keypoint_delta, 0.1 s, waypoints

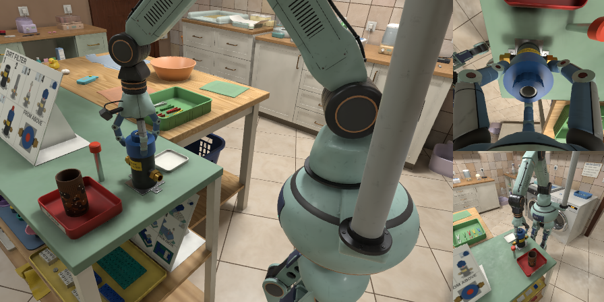R -213 412 703, 0 100 0, -41 0 91, 70, tips 0 -44 146, 38 21 146, -37 22 146. Base. Camera 1391, 3 52 86, 100 -5 0

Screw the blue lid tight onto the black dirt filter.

R499499499455500507543500493t500531490i463478483m536477484 B499500500
